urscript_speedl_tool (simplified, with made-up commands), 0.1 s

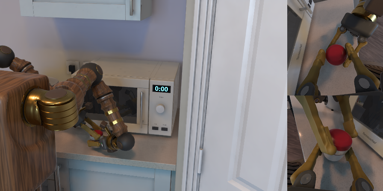R -194 649 1254, -65 34 68, 72 0 69, 57. L -194 608 1256, 72 69 4, 5 1 -100, 56. Camera 682, 1 32 95, 100 -2 0

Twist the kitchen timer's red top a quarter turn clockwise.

right: speedl(in_tool([-0.001, -0.005, -0.007, 0.48, 0.02, -0.18]), a=5)
right: rq_move(134)
left: speedl(in_tool([-0.004, 0.006, -0.004, -0.52, -0.07, 0.48]), a=5)
left: rq_move(136)
